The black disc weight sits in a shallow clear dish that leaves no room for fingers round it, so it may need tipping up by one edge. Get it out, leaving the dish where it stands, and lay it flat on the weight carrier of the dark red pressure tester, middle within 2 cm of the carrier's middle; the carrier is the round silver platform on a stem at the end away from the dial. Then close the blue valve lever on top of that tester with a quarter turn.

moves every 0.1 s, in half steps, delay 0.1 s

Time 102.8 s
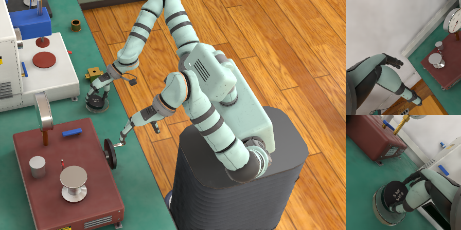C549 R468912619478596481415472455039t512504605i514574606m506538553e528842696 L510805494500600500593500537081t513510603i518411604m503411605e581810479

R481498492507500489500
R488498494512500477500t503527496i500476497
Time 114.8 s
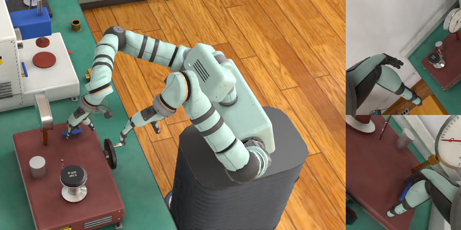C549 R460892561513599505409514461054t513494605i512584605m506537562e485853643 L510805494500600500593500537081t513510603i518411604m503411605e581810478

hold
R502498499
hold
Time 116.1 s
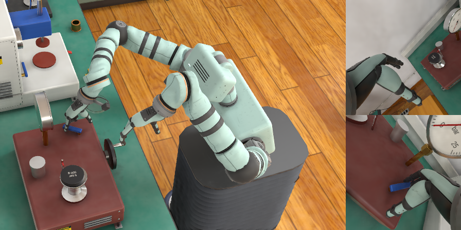C549 R458892571513599505409514460054t513494605i514585605m506537562e487853651 L510805494500600500593500537081t513510603i518411604m503411605e581810478

R517498537501500502500
R518498529i498499500
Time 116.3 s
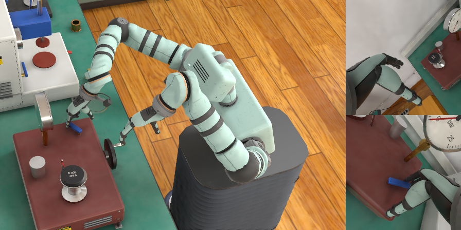C549 R459892575513599505409514460054t513494605i514585605m506537562e488853655 L510805494500600500593500537081t513510603i518411604m503411605e581810478

R519496520
R517496515i498498500
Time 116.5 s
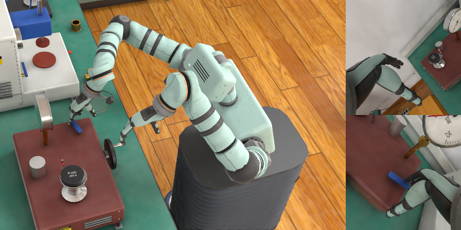C549 R461892578512599506409513460055t513495605i513586605m506537562e489853658 L510805494500600500593500537081t513510603i518411604m503411605e581810478

R515496509i499497500
R509496505
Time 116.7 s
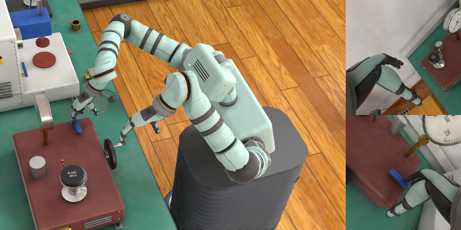C549 R462892579512599506409513460054t513495605i512586605m506537562e490852660 L510805494500600500593500537081t513510603i518411604m503411605e581810478

Ri500496500
Ri500496501
Ri501495502
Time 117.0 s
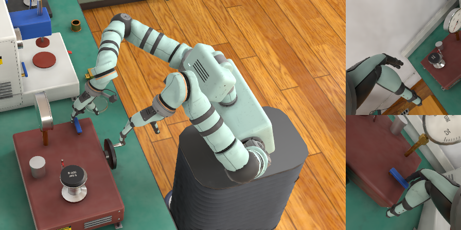C549 R463892580512599506409513460054t513495605i512586604m506537562e490852661 L510805494500600500593500537081t513510603i518411604m503411605e581810478

hold
R507496502499500498500i501494502
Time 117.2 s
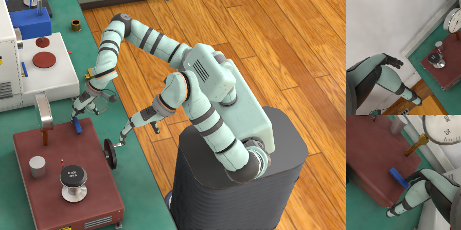C549 R463892580512599506409513460055t513495605i512586604m506537562e490852661 L510805494500600500593500537081t513510603i518411604m503411605e581810478

R513496503
hold
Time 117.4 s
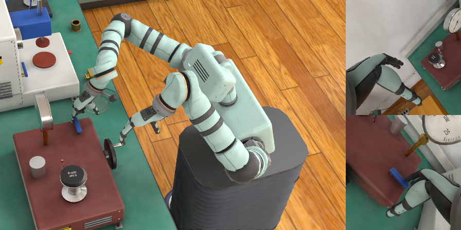C549 R463892580513599505409514460055t513495605i512588604m506537562e490852661 L509805494500600500593500537081t513510603i518411604m503411605e581810478

Ri501491503
Ri501489503
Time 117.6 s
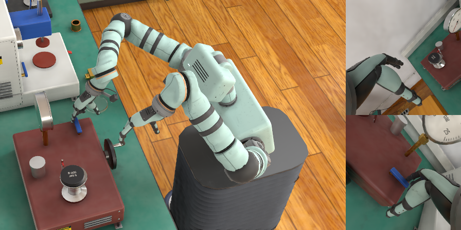C549 R463892580513599505409514461056t513495605i512589604m506537562e490852661 L509805494500600500593500537081t513510603i518411604m503411605e581810478

Ri501488503
R506496501t500495499i501492503
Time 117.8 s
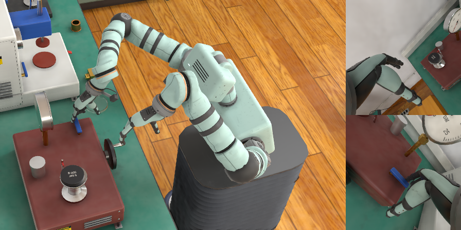C549 R463891580513599505409514461056t513495605i512589604m506537562e490852661 L509805494500600500593500537081t513510603i518411604m503411605e581810478

R502482499
R500462497
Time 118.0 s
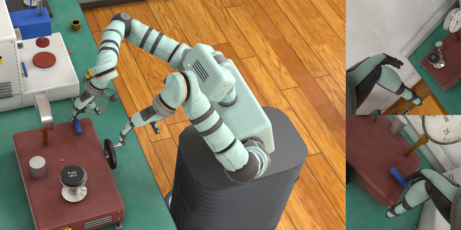C549 R463891580513599505409514461058t513492604i513589604m506537562e490852661 L509805494500600500593500537081t513510603i518411604m503411605e581810478

R508442501
R522428508i500501500
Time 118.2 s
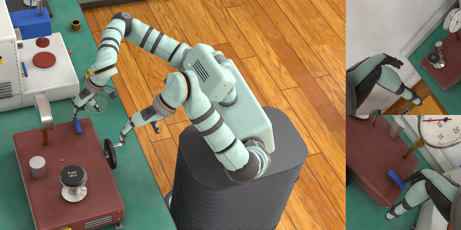C549 R463886580513599505409514460057t513490603i513583606m506537562e490850661 L510805494500600500593500537081t513510603i518411604m503411605e581810478

R538424515i499506498
R550424521
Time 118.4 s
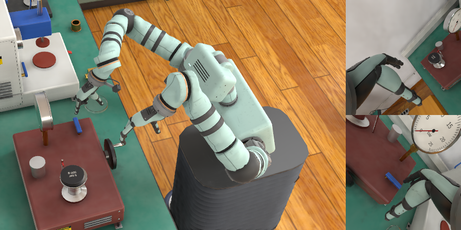C549 R466878581513599505409514460058t512490603i513584606m506537562e492847661 L510805494500600500593500537081t513510603i518411604m503411605e581810478

R553426521i500504499
R552432520
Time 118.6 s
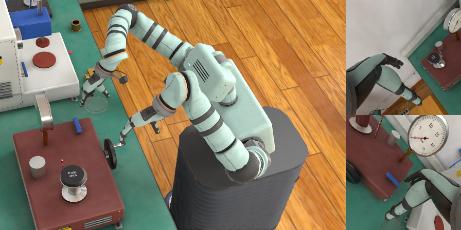C549 R472870583513599505409514460059t512490603i513587605m506537562e494843663 L510805494500600500593500537081t513510603i518411604m503411605e581810478

R542444517
R533456512
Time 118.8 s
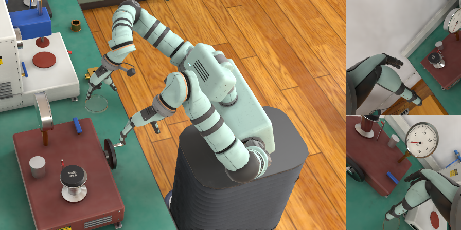C549 R477863585513599505409513460060t512490603i513588604m506537562e496839664 L510805494500600500593500537081t513510603i518411604m503411605e581810479

R518474506
R507490502
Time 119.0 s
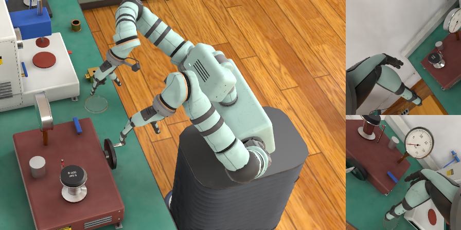C549 R480859586513599505409513460060t512490603i513589604m506537562e498837665 L510805494500600500593500537081t513510603i518411604m503411605e581810478

hold
hold
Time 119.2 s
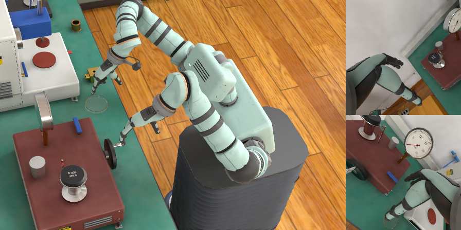C549 R480859586513599505409514460060t512490603i513589604m506537562e498836665 L510805494500600500593500537081t513510603i518411604m503411605e581810478

hold
hold
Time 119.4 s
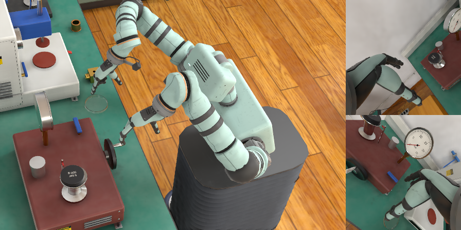C549 R480859586513599505409514460060t512490603i513589604m506537562e498836665 L510805494500600500593500537081t513510603i518411604m503411605e581810479

hold
hold
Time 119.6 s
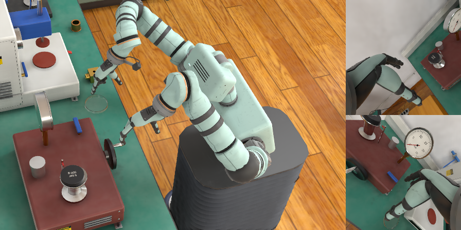C549 R480859586513599505409514460060t512490603i513589604m506537562e498836665 L510805494500600500593500537081t513510603i518411604m503411605e581810479

hold
hold
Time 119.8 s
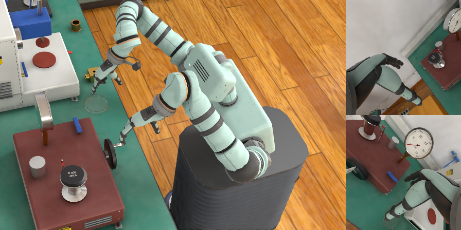C549 R480859586513599505409514460060t512490603i513589604m506537562e498836665 L510805494500600500593500537081t513510603i518411604m503411605e581810478

done
